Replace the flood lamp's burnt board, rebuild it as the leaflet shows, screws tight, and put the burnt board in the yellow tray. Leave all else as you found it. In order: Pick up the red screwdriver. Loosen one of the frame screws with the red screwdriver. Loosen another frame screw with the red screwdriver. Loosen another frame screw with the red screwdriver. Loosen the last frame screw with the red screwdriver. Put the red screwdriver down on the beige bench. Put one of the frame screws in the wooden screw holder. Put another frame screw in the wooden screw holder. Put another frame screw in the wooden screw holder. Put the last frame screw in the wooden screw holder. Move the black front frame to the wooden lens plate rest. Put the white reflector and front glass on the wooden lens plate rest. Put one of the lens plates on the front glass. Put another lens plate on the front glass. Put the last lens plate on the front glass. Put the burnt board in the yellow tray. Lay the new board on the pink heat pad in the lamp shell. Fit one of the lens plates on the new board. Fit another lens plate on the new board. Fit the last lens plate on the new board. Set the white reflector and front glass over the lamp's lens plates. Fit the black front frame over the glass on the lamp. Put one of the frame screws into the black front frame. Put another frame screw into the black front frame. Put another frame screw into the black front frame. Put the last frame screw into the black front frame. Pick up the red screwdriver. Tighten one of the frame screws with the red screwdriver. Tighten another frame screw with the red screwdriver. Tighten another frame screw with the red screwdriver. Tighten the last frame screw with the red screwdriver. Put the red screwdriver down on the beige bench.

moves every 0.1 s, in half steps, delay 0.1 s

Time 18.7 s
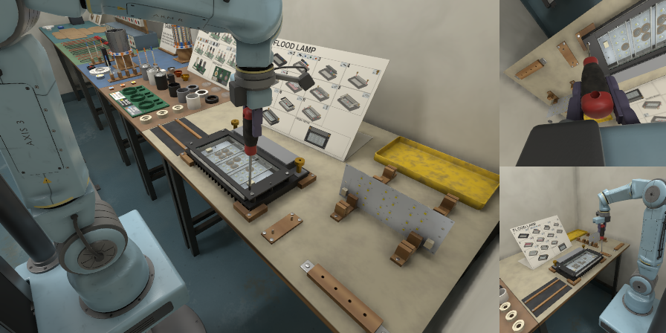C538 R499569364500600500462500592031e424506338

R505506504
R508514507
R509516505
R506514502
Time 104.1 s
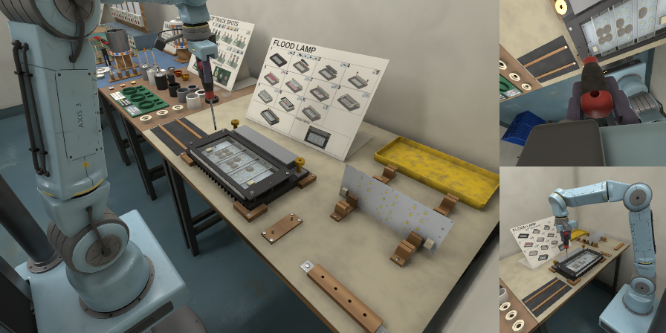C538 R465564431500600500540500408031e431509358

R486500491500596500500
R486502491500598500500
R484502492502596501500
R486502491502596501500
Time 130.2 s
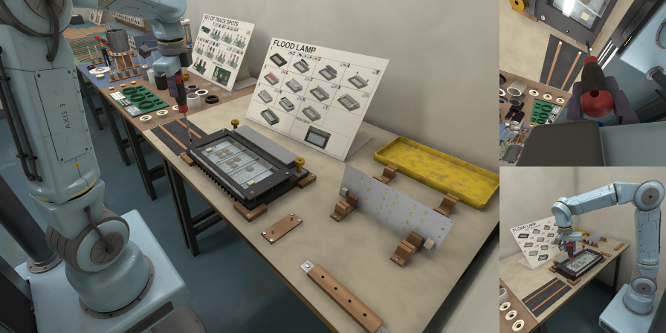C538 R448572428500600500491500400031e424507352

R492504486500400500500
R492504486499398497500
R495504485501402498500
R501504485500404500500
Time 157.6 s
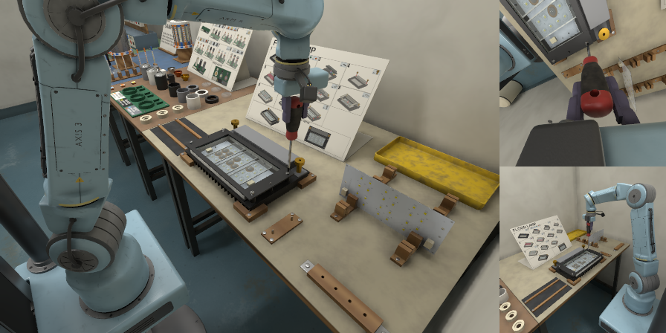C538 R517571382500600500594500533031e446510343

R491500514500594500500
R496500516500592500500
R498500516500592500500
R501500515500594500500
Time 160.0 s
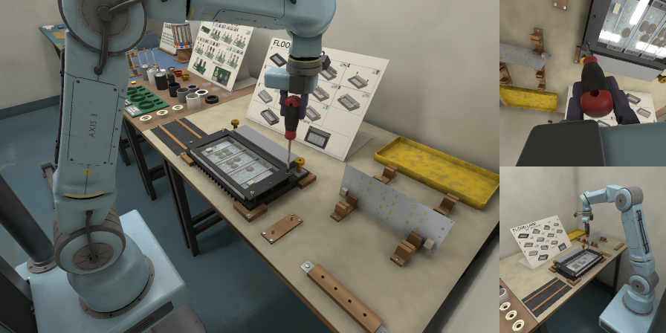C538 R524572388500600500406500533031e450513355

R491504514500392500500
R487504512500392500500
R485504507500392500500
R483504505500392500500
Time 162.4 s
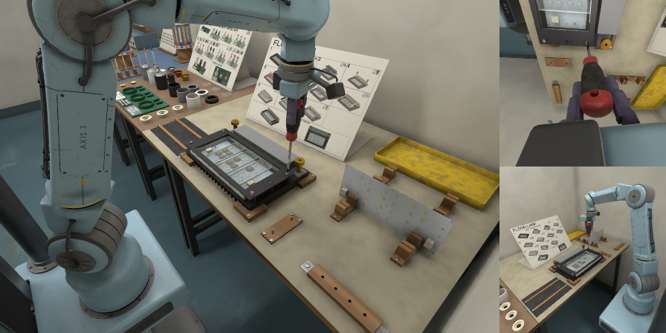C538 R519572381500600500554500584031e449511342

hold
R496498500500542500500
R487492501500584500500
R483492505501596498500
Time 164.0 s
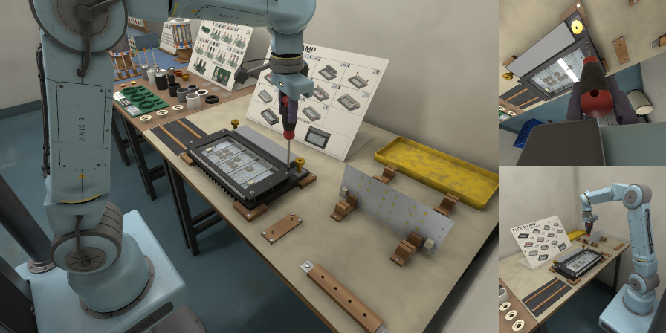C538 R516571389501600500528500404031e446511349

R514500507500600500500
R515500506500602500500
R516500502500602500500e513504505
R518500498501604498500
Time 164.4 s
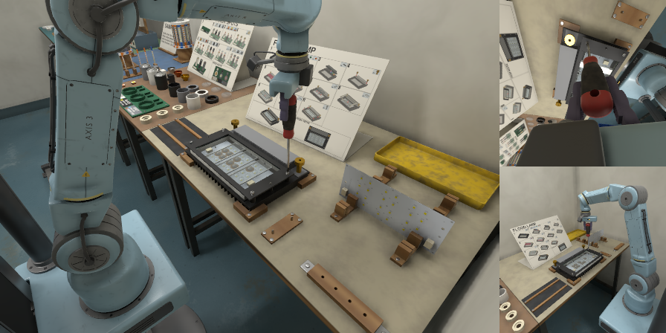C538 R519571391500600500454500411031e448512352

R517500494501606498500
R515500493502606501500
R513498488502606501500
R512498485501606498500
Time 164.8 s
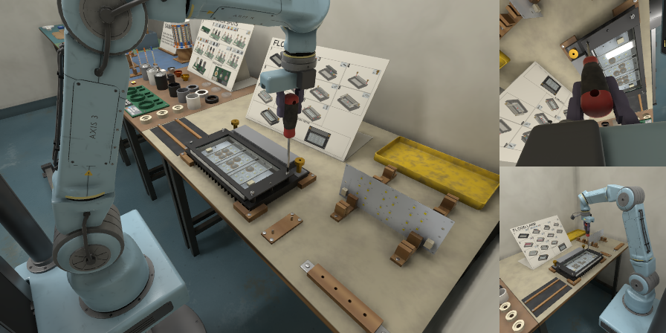C538 R522571390500600500404500472031e450513353

R507502486501606498500
R504510484500602500500
R500510487500566500500
R499506502500488500500
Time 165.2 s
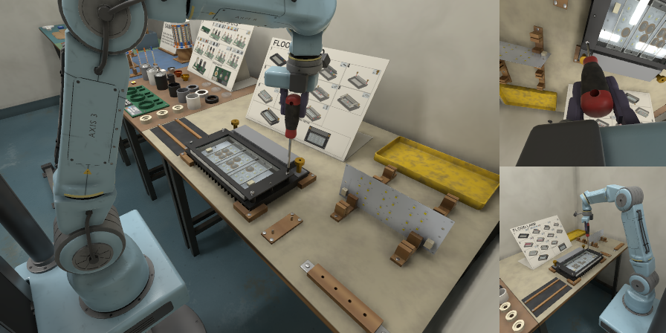C538 R524571387500600500413500549031e450513355

R497504514500422500500
R496504518500398500500
R492504516500390500500
R491504514500392500500
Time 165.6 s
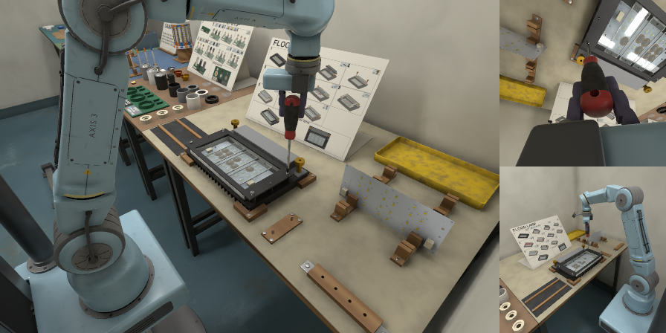C538 R523572389500600500401500512031e450513355

R487504512500390500500
R486504508500392500500
R483504505500392500500
R483504500500392500500
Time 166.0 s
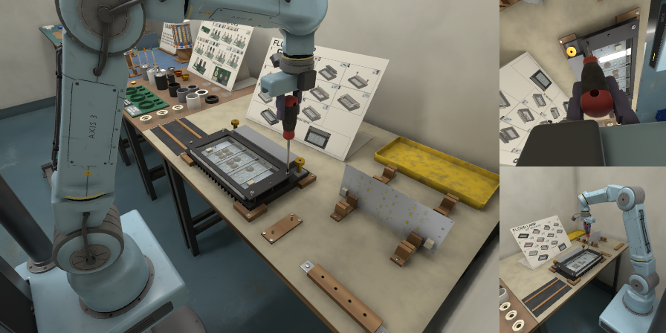C538 R521572391500600500422500437031e450512353

R484504498500396500500
R487504495500396500500
R488504493500396500500
R489504490500400500500
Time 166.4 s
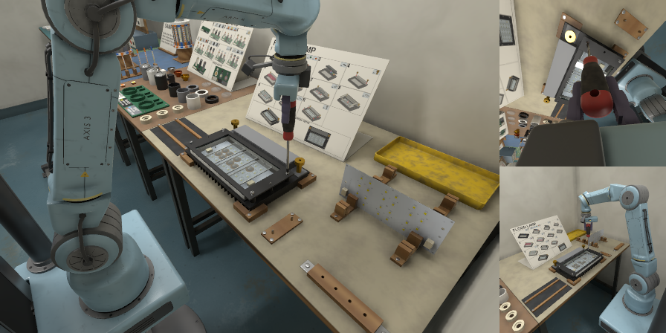C538 R517572390500600500490500401031e447511350

R490504488501400498500
R492504486501400498500
R497504486500400500500
R499504485500402500500
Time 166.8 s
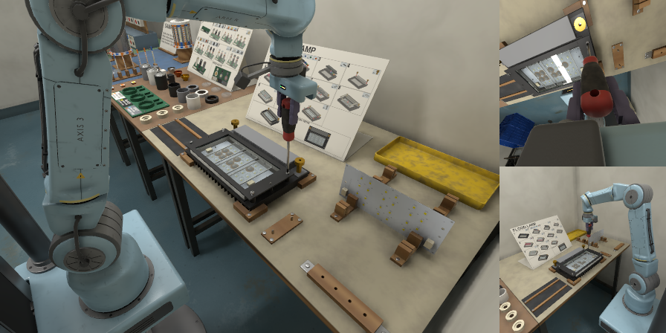C538 R515572388500600500559500419031e445510347

R501504485501404498500
R506504485501402498500e504500484
R509504486500404500500
R511504487500404500500
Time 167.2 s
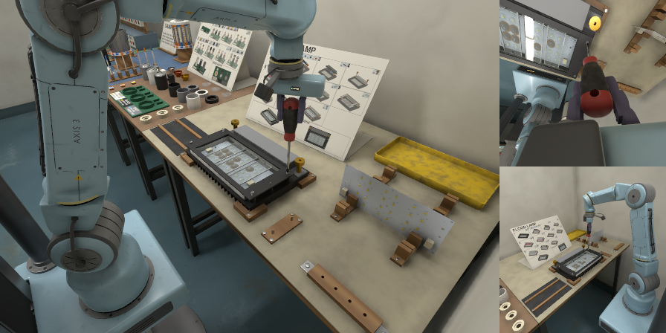C538 R515572384500600500598500479031e445510345

R512504490499402497500
R514504492501400498500
R515504493501402498500
R517504495501400498500
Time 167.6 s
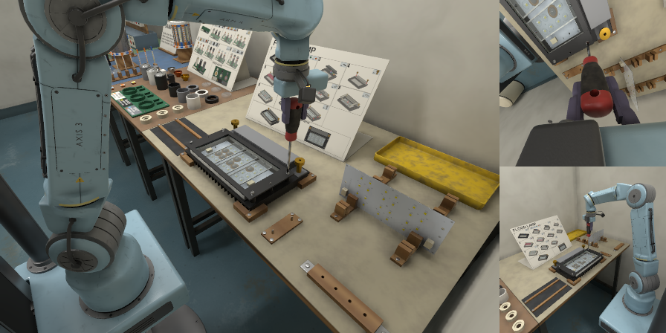C538 R517572382500600500587500549031e447510343

R513504499500426500500
R508504501500464500500
R502504501
hold
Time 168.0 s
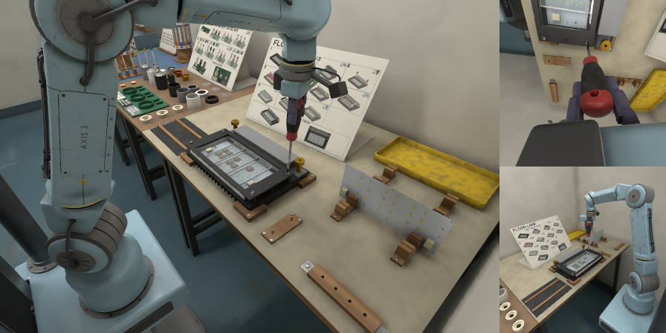C538 R520572381500600500552500585031e450511342

hold
R497500501501526498500
R489496502501568498500
R485492505501592498500
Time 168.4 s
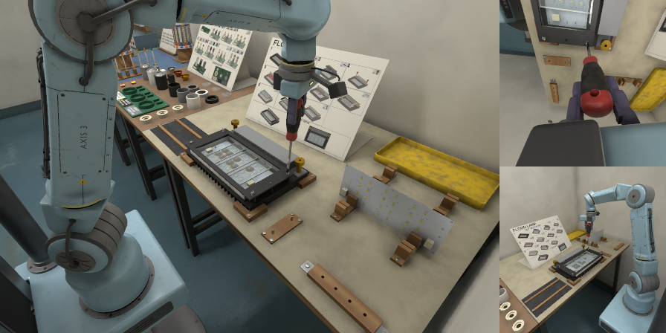C538 R519572381500600500558500581031e449511342

R486492508501596498500
R486496508500596500500
R488498510500594500500
R491500514500594500500
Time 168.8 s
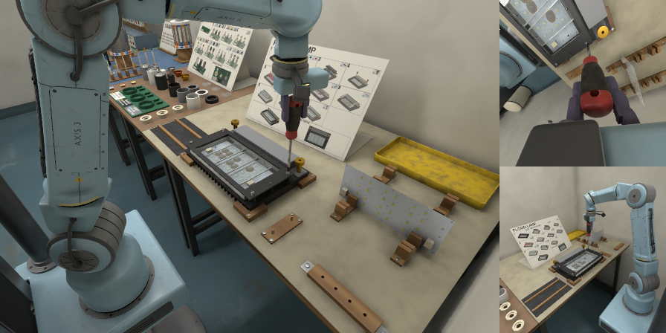C538 R516570383500600500597499523031e445510344

R493500514500594500500
R496500516500592500500
R498500516500592500500
R503500516500596500500
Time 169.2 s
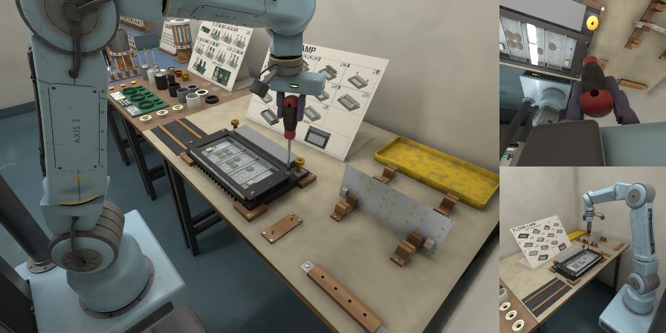C538 R515570386501600500589499454031e444510346

R503500514500596500500
R507500515500596500500
R510500514500596500500
R511500510500596500500e513506505
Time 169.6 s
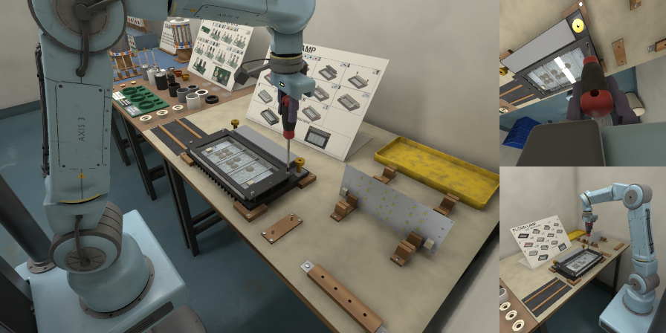C538 R515570389500600500534500406031e446511348

R514500507500598500500
R517500506502600501500
R516500504503602499500
R517498500501604498500
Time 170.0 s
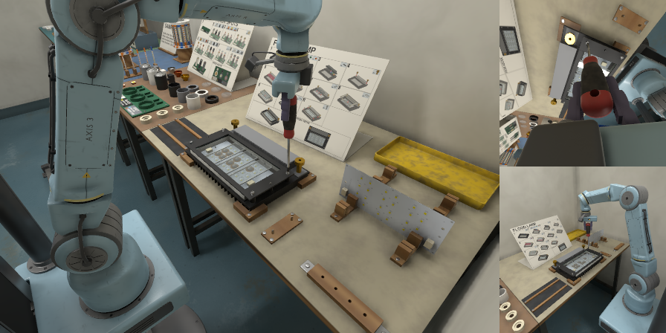C538 R518571391500600500461500408031e449512350

R517500495500604500500
R515502493500606500500
R514498490500606500500
R511498487500606500500
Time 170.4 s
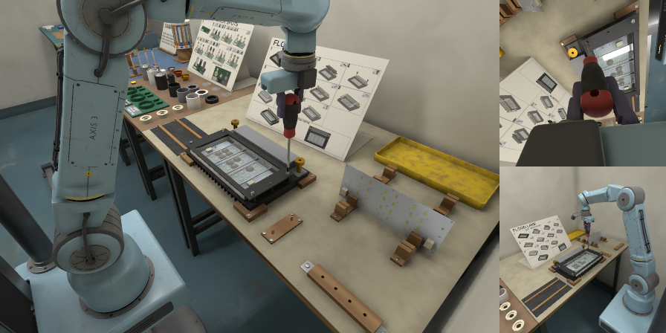C538 R522571390500600500407500463031e450513353

R510502484500606500500
R506506483501602498500
R503510486501590498500
R500508496500522500500
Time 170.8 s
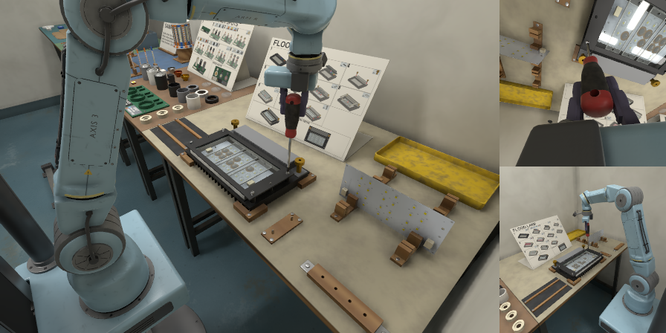C538 R524571387500600500409500542031e450513355

R498506510500442500500
R496504516500402500500
R492504516500392500500
R491504514500392500500
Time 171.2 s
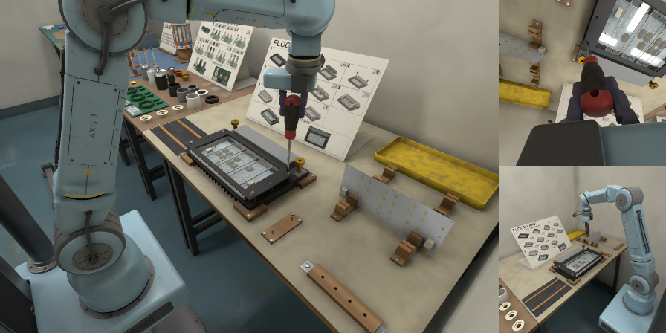C538 R524572388500600500402500521031e450513355

R487504512500392500500
R486504510500392500500
R485504505500392500500
R484504503500394500500
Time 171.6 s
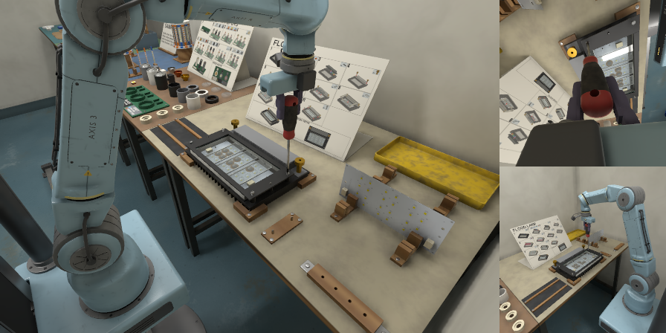C538 R521571391500600500418500443031e449513353

R484504498500394500500
R484504496498396499500
R486504493500396500500
R488504491500398500500e494494481
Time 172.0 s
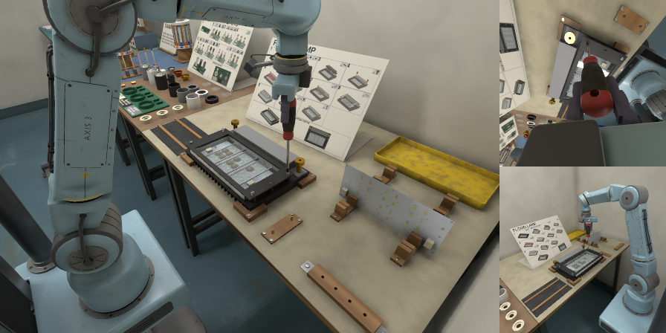C538 R517571390500600500482500402031e447511350

R491504488500400500500e494496481
R492504486501400498500
R495504485501402498500
R499504487501402498500
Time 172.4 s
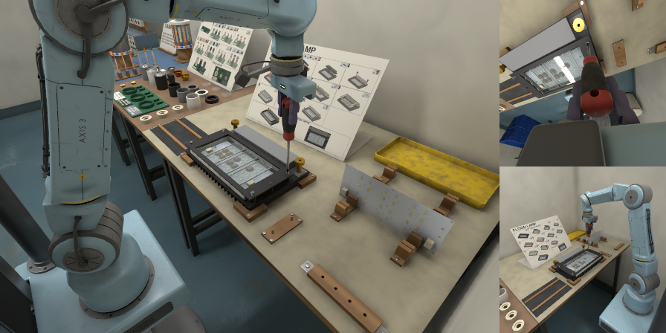C538 R515571388500600500554501416031e446511347

R501504485500402500500
R503504486501404498500
R506504485501404498500
R509504486500402500500
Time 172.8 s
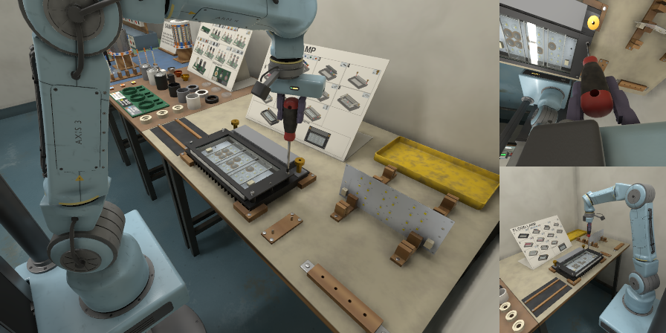C538 R515571385500600500596500471031e445510345

R512504490500404500500
R514504490500402500500
R515504493501400498500
R515504495501402498500
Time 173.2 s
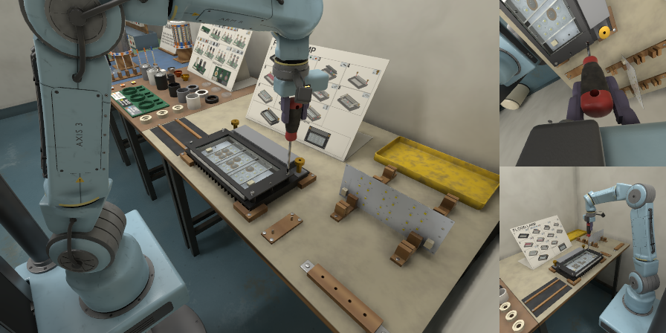C538 R517571382500600500590501543031e447511343

R514504497501414498500
R509504499500452500500
R504504500500482500500
R502504501
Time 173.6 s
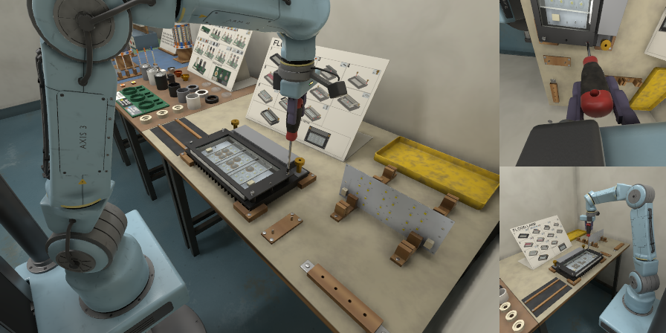C538 R520571381500600500553500585031e449511342

hold
R497502501500512500500
R491498501501550498500
R486492503501586498500
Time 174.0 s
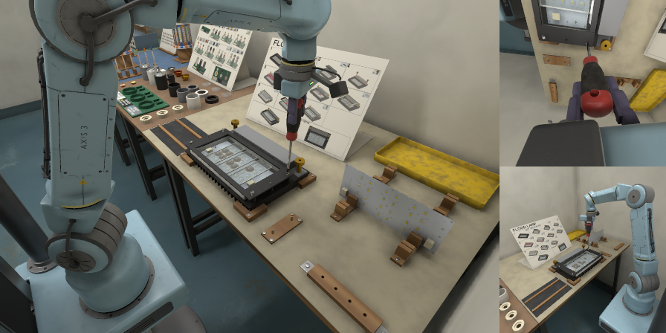C538 R520571381500600500555500584031e449511342

R485490507500596500500
R486496510500596500500
R488500510500596500500
R490500511500594500500
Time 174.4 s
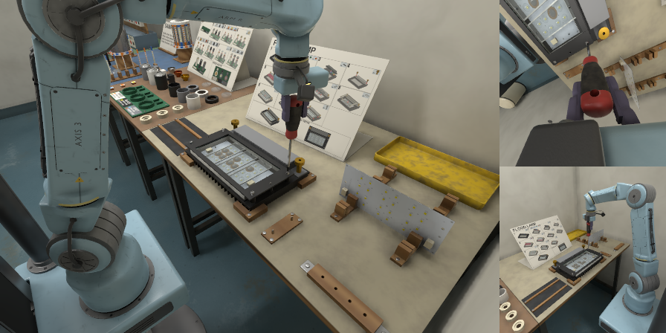C538 R516570383500600500595500530031e446510344

R493500512500592500500
R494500515500592500500
R496500516500594500500
R500500517500596500500
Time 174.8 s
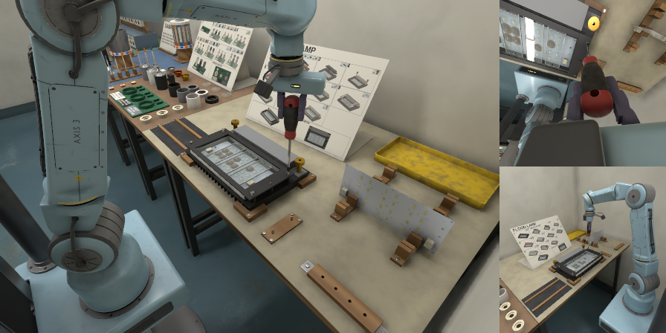C538 R515570385500600500592500460031e444510345

R505500517500596500500e511504506
R505500515500594500500
R509498512500596500500
R510498512500596500500
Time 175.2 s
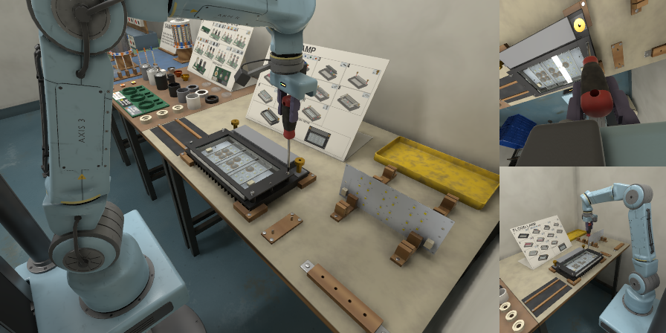C538 R515570388500600500542500409031e446511347

R514500509500598500500
R516500508500602500500
R515500506500602500500
R516500502501604498500
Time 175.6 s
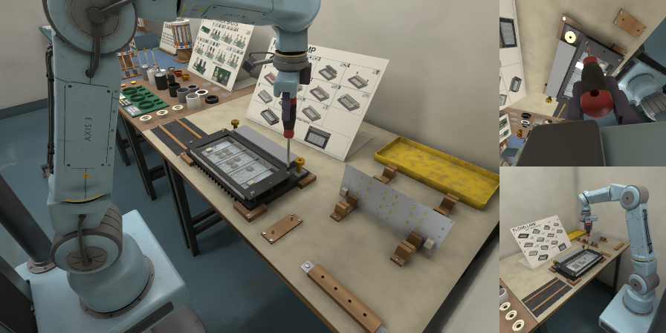C538 R518570391500600500469500405031e448512350

R518500498501604498500
R517500494500606500500
R514500490500606500500
R511500487501604498500
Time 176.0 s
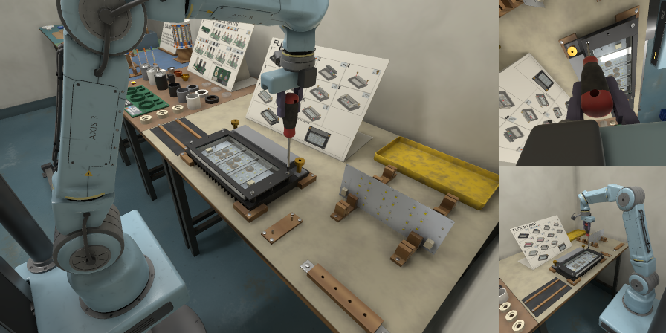C538 R522570391500600500410500457031e450513353

R512500485501604498500
R508504484501602498500
R504510484503600499500e499498497
R499508491500556500500
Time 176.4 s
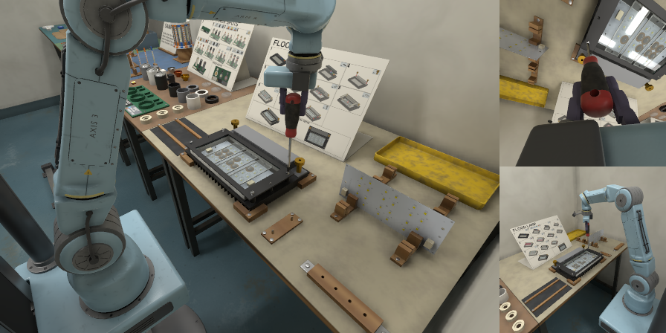C538 R524571388500600500406500534031e450513355

R500506504500472500500
R497504514500412500500
R494504515500394500500
R492504516500392500500
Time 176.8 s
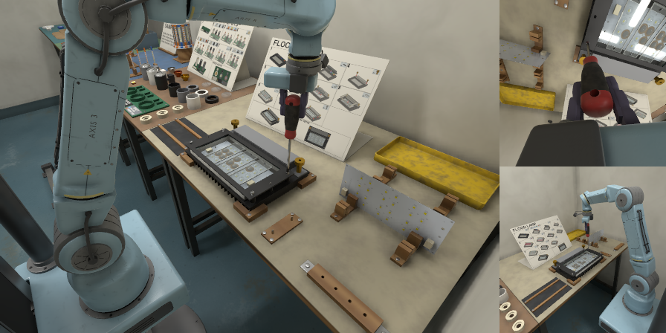C538 R524571388500600500404500528031e450513354

R489504513500390500500
R488504510500392500500
R485504507500392500500
R483504505498392499500
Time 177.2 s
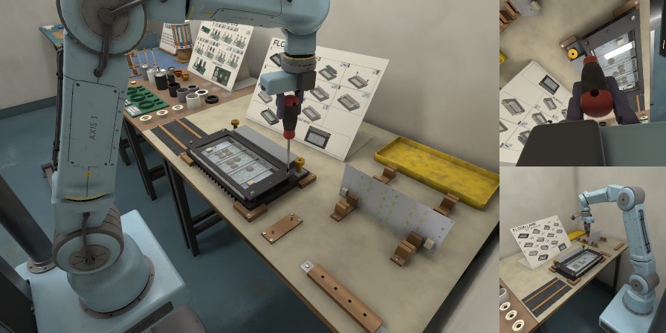C538 R521571390500600500413500451031e450513353

R483504500500392500500
R484504496500394500500
R485504494500396500500
R488504491498400499500
